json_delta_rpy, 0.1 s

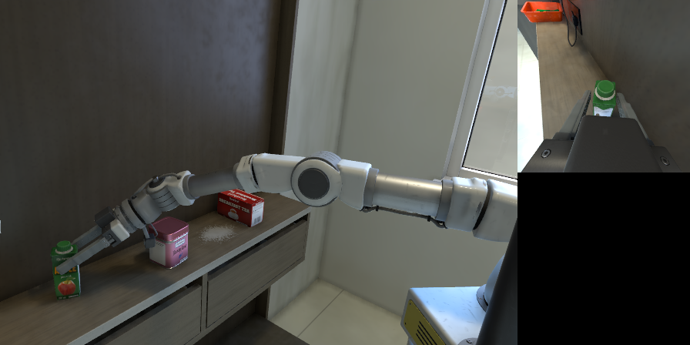R 305 794 84, -24 81 -53, 96 28 0, 48. Camera -419 518 543, 93 -14 -33, -13 -99 7

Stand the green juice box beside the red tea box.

{}
